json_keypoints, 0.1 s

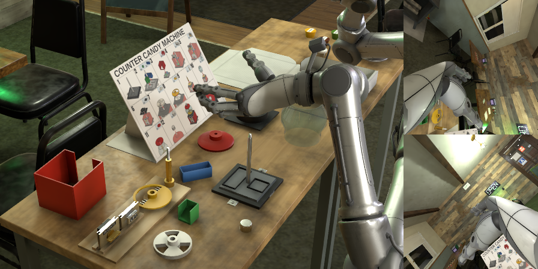R 538 -104 544, 62 78 5, 74 -61 29, 104, tips 9 -10 133, 25 112 135, 7 113 135, -11 113 131. L 440 445 534, 90 -42 5, -41 -82 40, 104, tips 9 10 133, 25 -112 135, 6 -113 135, -11 -113 131. Base. Camera -11 1443 1092, 38 -75 -54, -89 -45 0
{"right": {"points": [462.7, -197.3, 537.9, 491.9, -66.1, 525.7, 583.3, -141.4, 561.5], "thumb": [8.8, -10.0, 133.1], "index": [24.9, 112.2, 134.9], "middle": [6.5, 112.7, 135.3], "ring": [-11.4, 113.1, 131.4]}, "left": {"points": [331.7, 495.8, 528.3, 415.0, 394.1, 559.1, 465.3, 495.5, 509.1], "thumb": [8.8, 9.9, 133.1], "index": [24.9, -112.5, 134.8], "middle": [6.5, -112.5, 135.3], "ring": [-11.4, -113.3, 131.3]}, "base": [0.0, 0.0, 0.000]}

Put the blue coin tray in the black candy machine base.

{"right": {"points": [462.5, -199.5, 537.9, 491.7, -68.2, 525.9, 583.1, -143.5, 561.7]}, "left": {"points": [331.7, 493.4, 529.3, 415.0, 391.7, 560.1, 465.4, 493.2, 510.3]}, "base": [0.0, 6.7, -0.001]}
